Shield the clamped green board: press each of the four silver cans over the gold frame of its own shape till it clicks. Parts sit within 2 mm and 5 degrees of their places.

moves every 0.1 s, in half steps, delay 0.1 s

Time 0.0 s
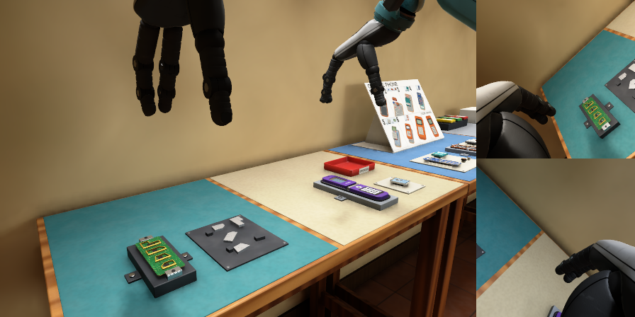C515 R553512398500600500440500580096t515488623i521606624m504606625e620501346 L487506319500600500560500420096t515512623i521394624m504394625e448465250

hold
B503498500
B511492500
B522484500
B533476500
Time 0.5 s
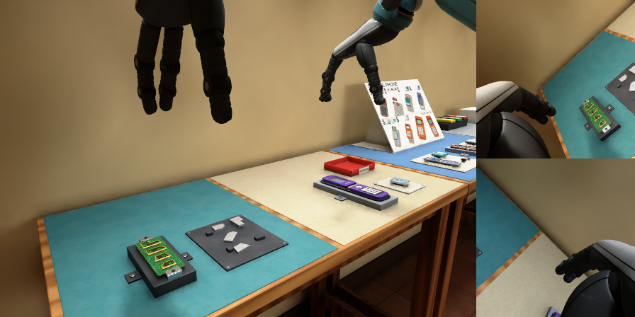C515 R553512406500600500440500580096t515488623i521606624m504606625e620501351 L487506326500600500560500420096t515512623i521394624m504394625e448465256

B541470500
B546466500
B549464500
B549464500
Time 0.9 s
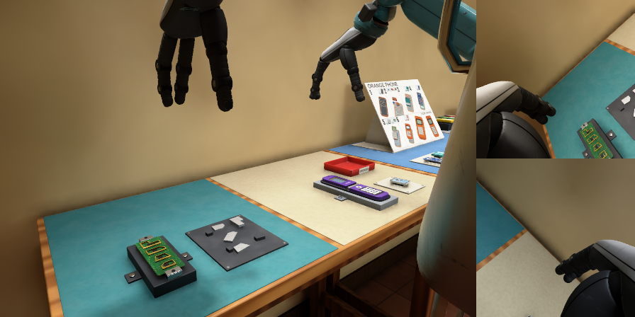C515 R553512429500600500440500580096t515488623i521606624m504606625e619501376 L487506349500600500560500420096t515512623i521394624m504394625e447465280

B546466500
B541470500
B534476500
B525482500
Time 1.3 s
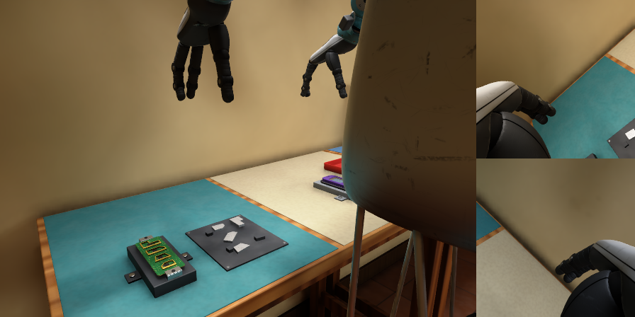C515 R552513452500600500440500580096t515488623i521606624m504606625e619501399 L487506373500600500560500420096t515512623i521394624m504394625e447465303

B514490500
hold
hold
hold
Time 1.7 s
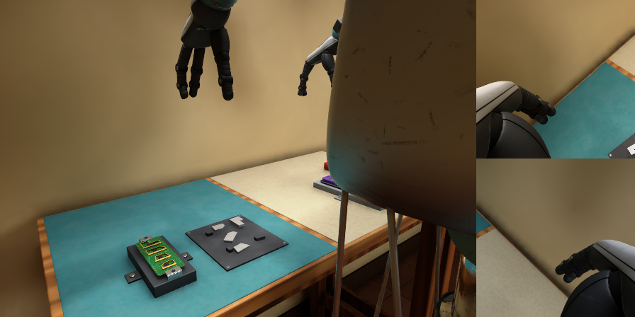C515 R552512455500600500440500580096t515488623i521606624m504606625e619501403 L487506376500600500560500420096t515512623i521394624m504394625e447465308

hold
hold
hold
hold
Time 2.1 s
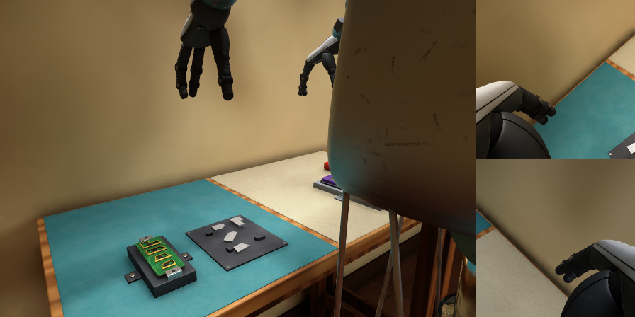C515 R552512456500600500440500580096t515488623i521606624m504606625e619501403 L487506377500600500560500420096t515512623i521394624m504394625e447465308

hold
Li499500500m500504500
Li498500500m500524497
Li496500500m501551480
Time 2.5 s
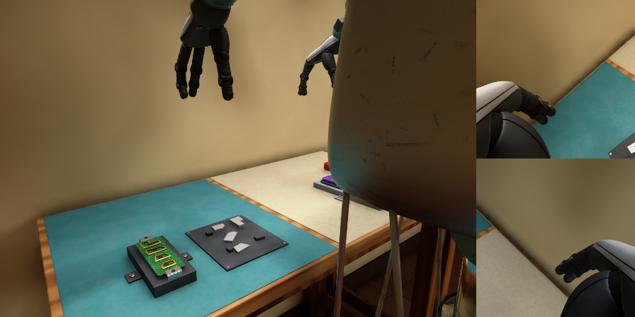C515 R552512456500600500440500580096t515488623i521606624m504606625e619501403 L487506377500600500560500420096t515512623i520394624m504401625e447465308

Li495500500m502556456
Lm502536456
Lm501514472
Lm501503490
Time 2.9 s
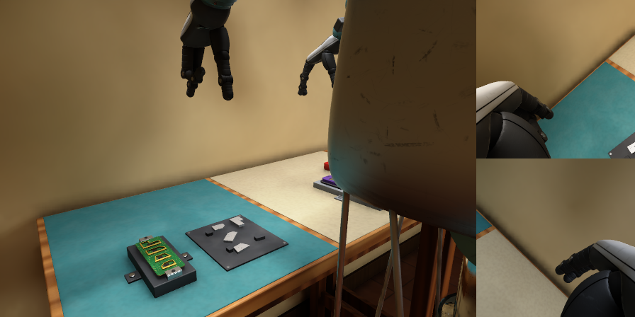C515 R552512456500600500440500580096t515488623i521606624m504606625e619501403 L487506377500600500560500420071t515512623i516396624m506455580e447465308

Lm500501494
Lt500499501i500503501
L501512501500496500500t500493501i500508501m500500497
L501530501500492500500t500488502i500513501
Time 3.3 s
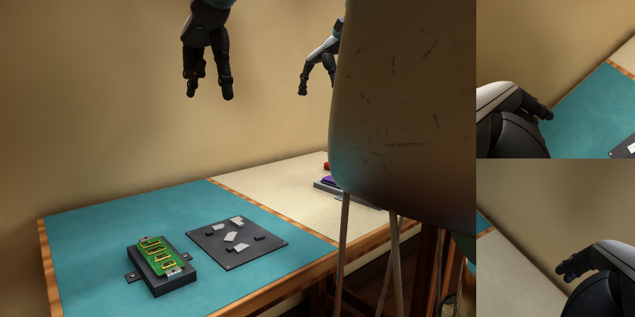C515 R552512456500600500440500580096t515488623i521606624m504606625e619501403 L487507377500600500560500420068t515511623i516400626m506456574e447466308

L504554504500486500500t500487501
L508572509500480500500t500489500
L511580512500478500500i500506491
L511582512500476500500t500498497i500510484e531544521
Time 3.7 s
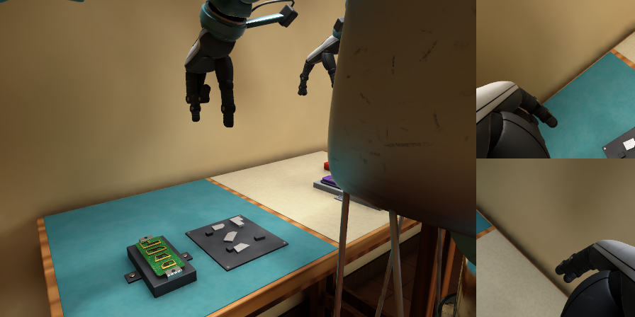C515 R552512456500600500440500580096t515488623i521606624m504606625e619501403 L488520378500600500570499429047t515496625i516412625m506456574e452474310

L511582512501476501500t500495493i500510483e532542519
L511582512501476501500t501490486i501509489e536544518
L511582512500478500500t500489484i501510496e539544515
L510582510500478500500t500490488i501510499e539544515
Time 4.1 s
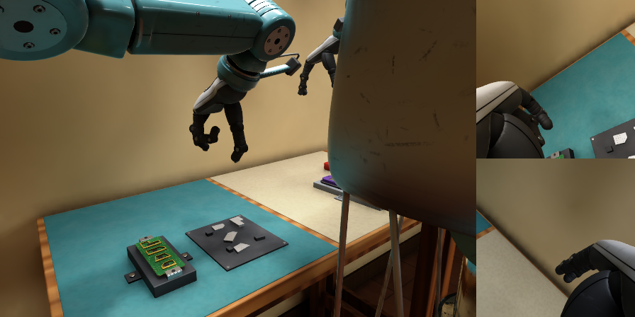C515 R552512456500600500440500580096t515488623i521606624m504606625e619501403 L490538381500600500581500442030t516486612i516426608m506456574e459483314

L510582510500476500500t501490494i501505500e541542514
L510584507500476500500t501490498i500504500e545540513
L508582509501478501500t500496499i500502500e546538511
L507582507501478501500t500499500e546536511
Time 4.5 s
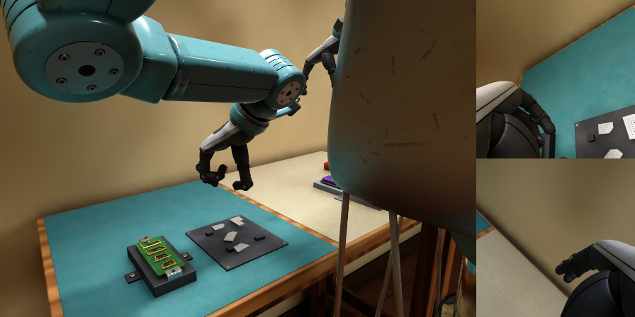C515 R552512456500600500440500580096t515488623i521606624m504606625e619501403 L492557383500600499591500458016t517476606i517433608m506456574e469492317

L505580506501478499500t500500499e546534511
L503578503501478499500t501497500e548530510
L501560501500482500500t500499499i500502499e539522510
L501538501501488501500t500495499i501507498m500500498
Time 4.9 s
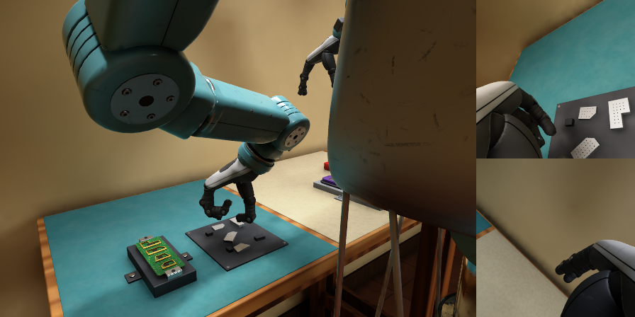C515 R552512456500600500440500580096t515488623i521606624m504606625e619501403 L493571384500600499596500471015t517475606i517433608m506456574e478498320

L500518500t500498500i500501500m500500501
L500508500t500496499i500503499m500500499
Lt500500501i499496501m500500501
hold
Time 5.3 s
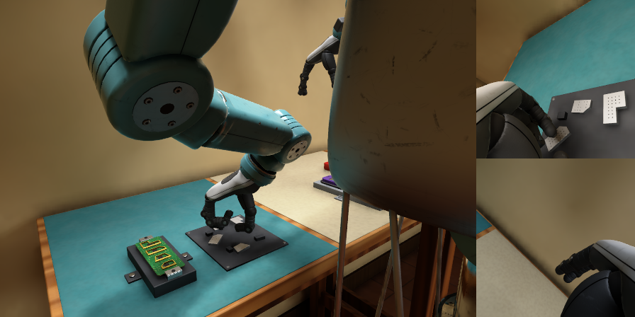C515 R552512456500600500440500580096t515488623i521606624m504606625e619501403 L493573384500600500596500473010t517471605i518436607m506457573e480499320

hold
L482498498t501500500i500500501
L466498496500498500500i500501500
L463502496
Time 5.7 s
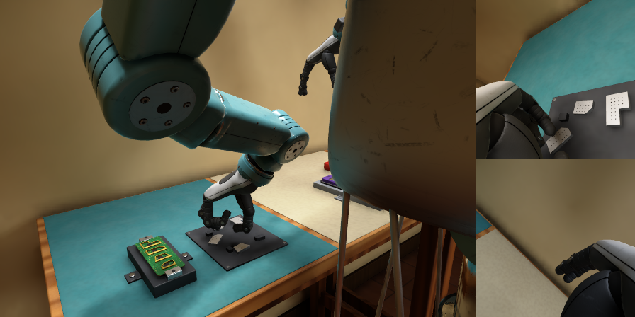C515 R552512456500600500440500580096t515488623i521606624m504606625e619501403 L490573383500600500596500473012t518472606i517434608m506457574e478498319

L473508498
L484508498
hold
hold
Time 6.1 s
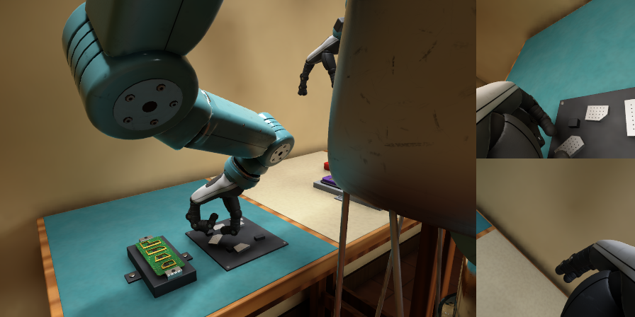C515 R552512456500600500440500580096t515488623i521606624m504606625e619501403 L486574383500600500596500474011t518472606i517434608m506457574e477498318

hold
L501512501
L500522503
L501522501
L500516500
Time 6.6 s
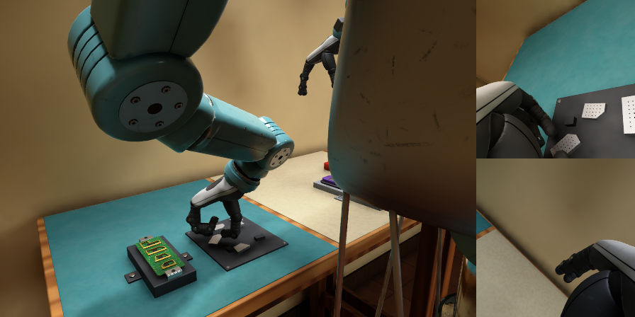C515 R552512456500600500440500580096t515488623i521606624m504606625e619501403 L486578383500600500597500474011t518472606i517434608m506457574e479499318

hold
hold
hold
Lt500495500i501505500
hold
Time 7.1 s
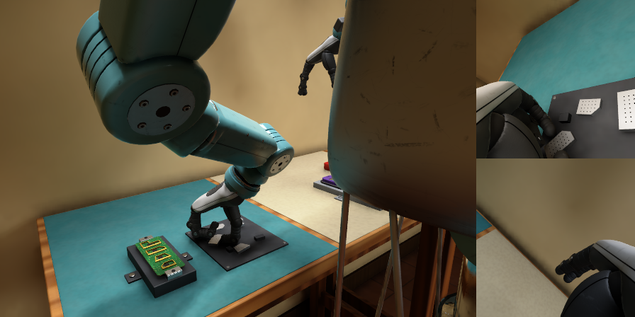C515 R552512456500600500440500580096t515488623i521606624m504606625e619501403 L486579383500600500596500474011t518472606i517434608m506457574e479499318

Li501505500
Li501505500
Lt500502500i500501500
Lt500500499i500503498m500500499
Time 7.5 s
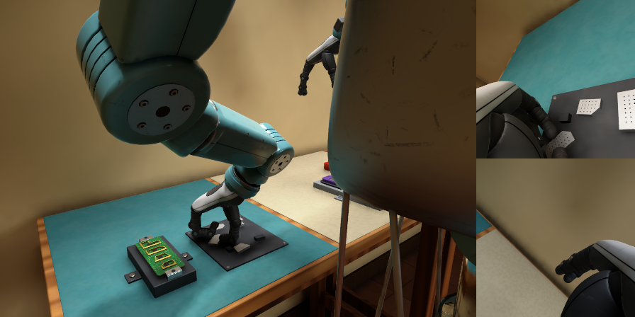C515 R552512456500600500440500580096t515488623i521606624m504606625e619501403 L486578383500600500596500474005t518469607i519439609m506457574e479499318

Lm500500497
Lt500496498i500504498
Lm500500497
Lt500496498m500500497
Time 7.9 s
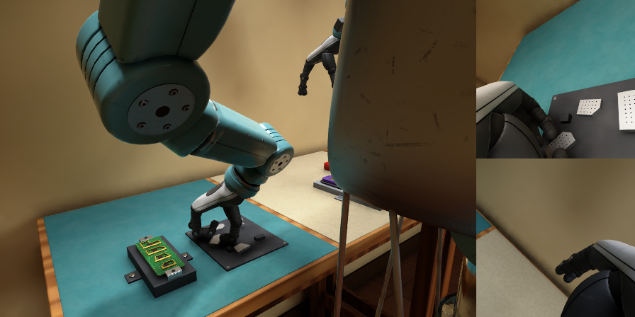C515 R552512456500600500440500580096t515488623i521606624m504606625e619501403 L486578383500600500596500474005t518468606i518439608m506457571e479499318

Lt500495498i501505498m500500497
L500500500i501506498m500500497
L500490500
L499478499m500500497
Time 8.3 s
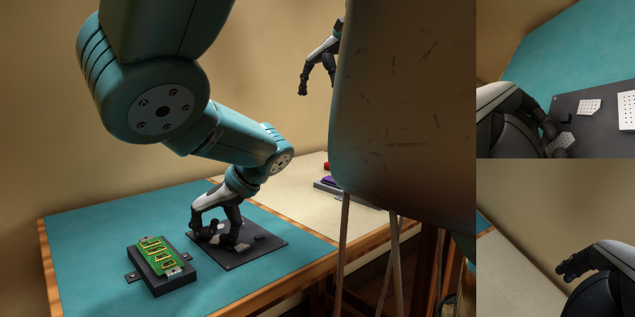C515 R552512456500600500440500580096t515488623i521606624m504606625e619501403 L486578383500600500596500474005t518468607i518440608m506456568e479499318

L490462495500512500500e463480490
L478454488500528500500
L447454467499548499500t500495497i501506497m500499498
L419460447499564499500
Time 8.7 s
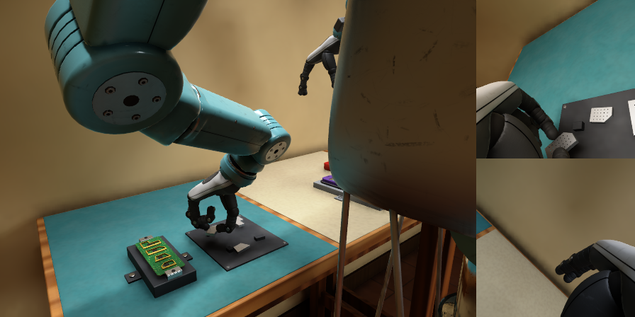C515 R552512456500600500440500580096t515488623i521606624m504606625e619501403 L483570381500600500592500461005t518468607i518440608m506456565e467493312

L404478436500570500500e398426395
L409500435500568500500m500499498e424430404
L433514453499550499500
L464520473499532499500
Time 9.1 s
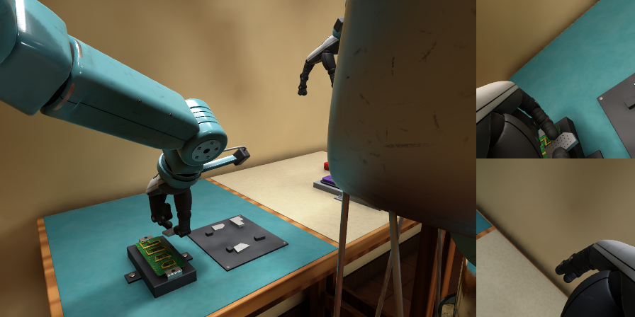C515 R552512456500600500440500580096t515488623i521606624m504606625e619501403 L464567369499600500564500423006t518468607i518440608m506455563e451480293

L486514491
L494506497500504500500
hold
hold
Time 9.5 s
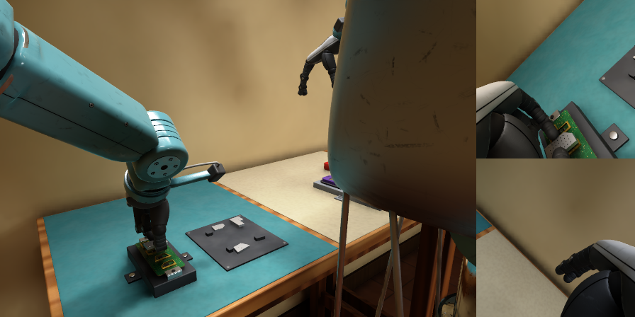C515 R552512456500600500440500580096t515488623i521606624m504606625e619501403 L461569367500600500556500417006t518468607i518440608m506455562e450480291

hold
L500506500504502499500
L499512501507502496500
L499514501
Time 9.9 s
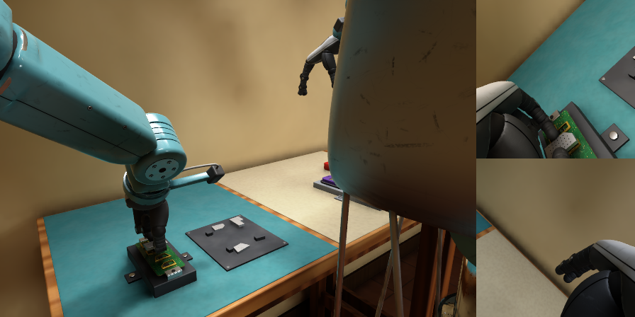C515 R552512456500600500440500580096t515488623i521606624m504606625e619501403 L461571367501600502555501417006t518468607i518440608m506455562e451480290

L500510500
L503508500
L500506500
L500504500
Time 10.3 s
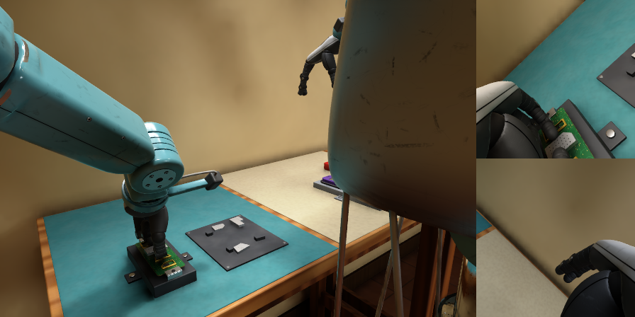C515 R552512456500600500440500580096t515488623i521606624m504606625e619501403 L461572367502600503555502417006t518468607i518440608m506455562e451481290

hold
L500504500
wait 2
L500502500t500497499i500503499
L500500500t500500501i500501500
Lt500501500i500499500
L500498500t500502500i500498500
L500490500t500503500i500497500
L501484499497500500500t500504500i500495500m500501502
L506486489487500495500t500502500m500502507
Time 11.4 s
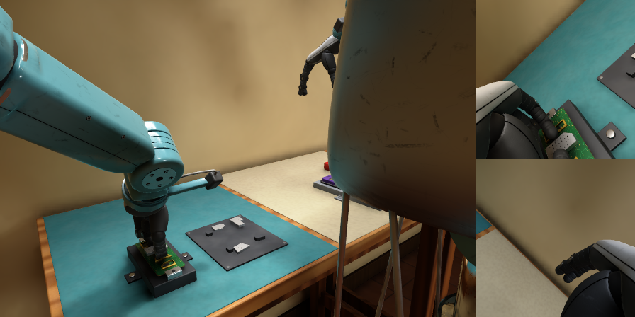C515 R552512456500600500440500580096t515488623i521606624m504606625e619501403 L461570367502600502555501417010t518471607i518437608m506455563e450480290

L513496479479502492500m500501508
L513504479483502494500i499499500m500501507
L510510485m500500505
L506518492m500500504
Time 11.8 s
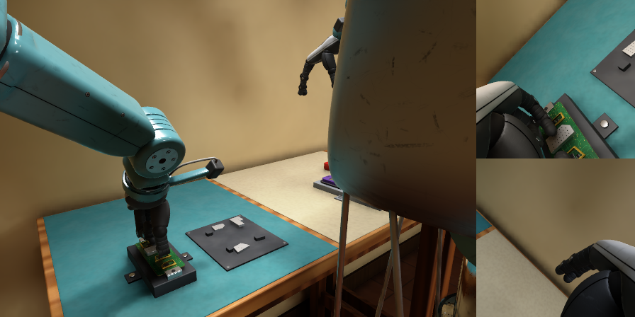C515 R552512456500600500440500580096t515488623i521606624m504606625e619501403 L464570363505600492554490417012t518472607i518434608m506457571e449478291

L502524496e507508510
L503530497
L503536494
L506534492496500498500i499496504
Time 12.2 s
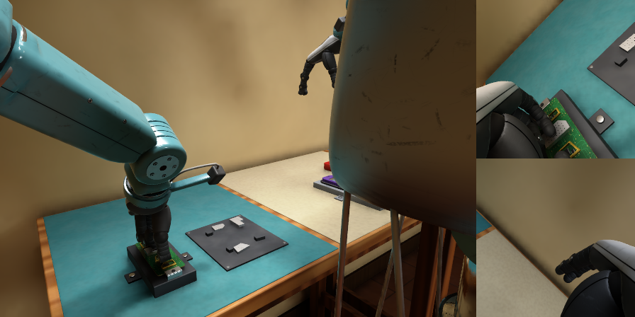C515 R552512456500600500440500580096t515488623i521606624m504606625e619501403 L463572363504600494555492417010t518472607i518438603m506457574e450479292

Li498494507
Li498492508
Li498491509
Lt499500500i497490510
L509516492i498494508
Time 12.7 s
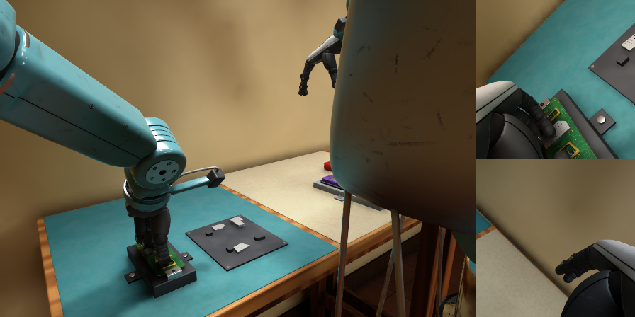C515 R553512456500600500440500580096t515488623i521606624m504606625e619501403 L463573364504600495555493417009t518472607i519438603m506457574e450480292

L509492492i498493508
L511478500i498493506
L516472520497502500500t501500500i499495504
L531474548501504501500i500499500
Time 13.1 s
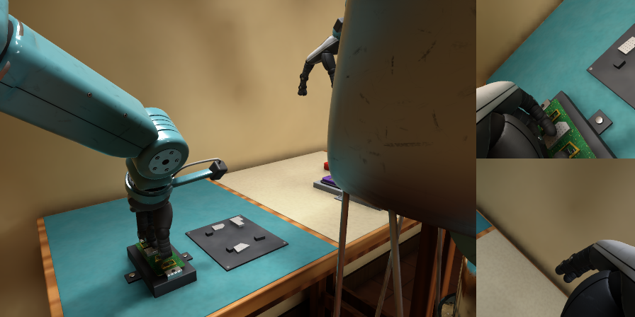C515 R552512456500600500440500580096t515488623i521606624m504606625e619501403 L465568364505600492554491417013t517472606i517431611m506456574e449478292

L549482572504506502500i501503498e517510561
L558490591506508503500i501504497e526518577
L561498597507508504500e537524583
L561512591507508504500e547530579
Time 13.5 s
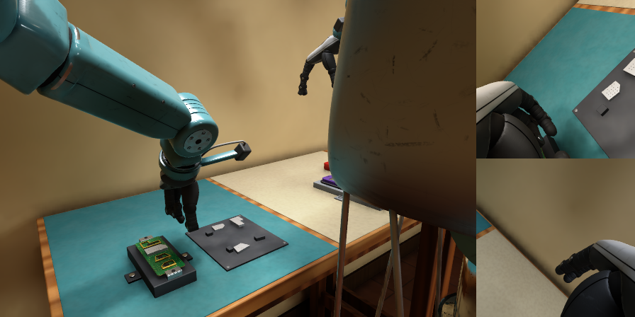C515 R552512456500600500440500580096t515488623i521606624m504606625e619501403 L478567384502600496550496413012t518472606i518434608m506456574e455481307

L557526587507506504500e559532574
L545536565506506503500e556532557
L526536536504504502500e540524531
L510528513
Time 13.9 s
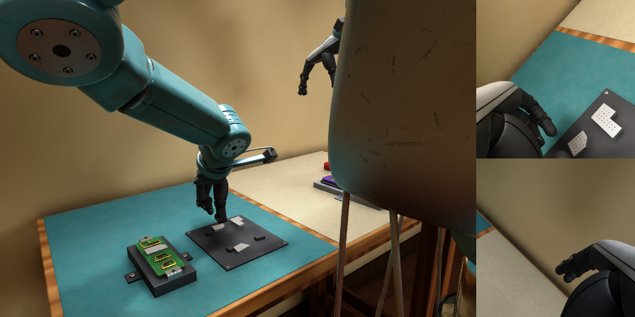C515 R552512456500600500440500580096t515488623i521606624m504606625e619501403 L486573396500600499547499412012t518472606i518434608m506456574e465487319

hold
L499502501501500501500
L500500500
hold
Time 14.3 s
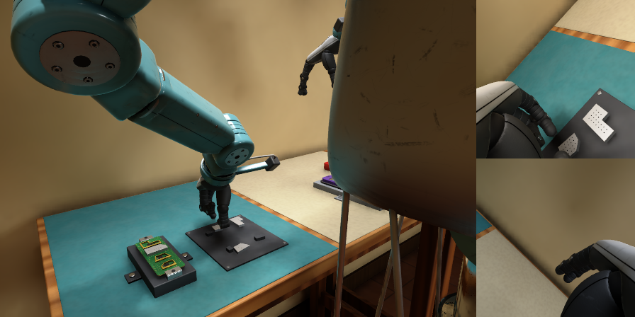C515 R552512456500600500440500580096t515488623i521606624m504606625e619501403 L486574396500600500547500412012t518472606i518434608m506456574e467488319

L500502500
L497510500
L500520500
L500522500
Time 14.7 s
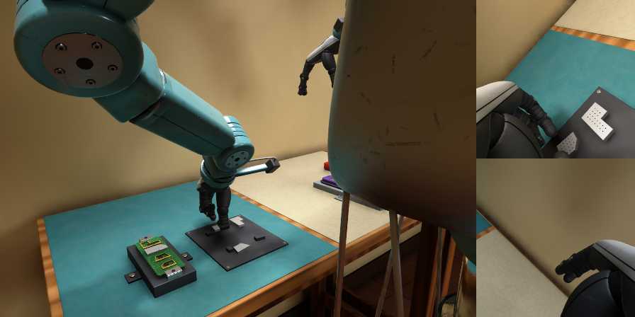C515 R552512456500600500440500580096t515488623i521606624m504606625e619501403 L486576396500600500547500412012t518472606i518434608m506456574e468489319

L500516500
hold
L500502500
hold
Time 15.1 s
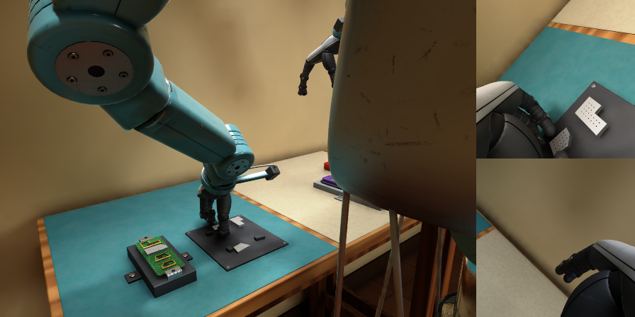C515 R552512456500600500440500580096t515488623i521606624m504606625e619501403 L486578396500600500547500412012t518472606i518434608m506456574e469490319

hold
Lt500496500i501506500
hold
Li501506500
Lt500498500i501506500
Lt500501499i500502498
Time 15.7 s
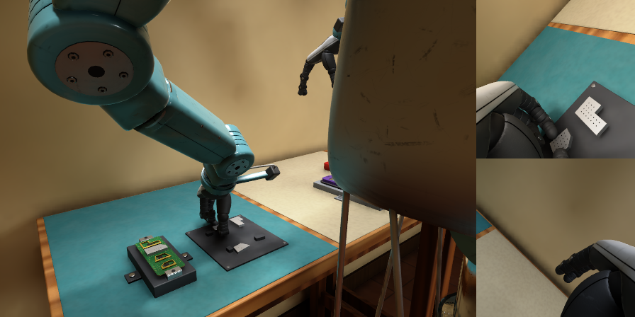C515 R552512456500600500440500580096t515488623i521606624m504606625e619501403 L486578396500600500547500412006t518469607i519440609m506456574e469490319

Lt500499498i500503497m500500498
Lt500498498m500500497
Lt500495499i500504499m500500497
Li501505499m500500497
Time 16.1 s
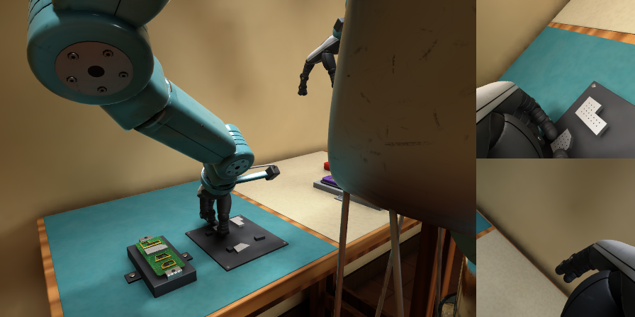C515 R552512456500600500440500580096t515488623i521606624m504606625e619501403 L486578396500600500547500412006t518469606i518440607m507456572e469490319

Lt500495498i501506498m500500497
Lt500495497i501507497m500500497
hold
L500492500m500500497
